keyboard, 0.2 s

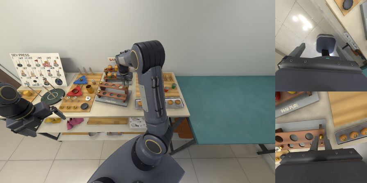R -92 549 525, 1 100 0, 98 -1 -21, 19. L -406 438 163, 0 100 0, 75 0 66, 110. Base. Head -41 50. Camera 687, 0 77 64, 100 0 0

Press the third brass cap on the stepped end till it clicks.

R> x19
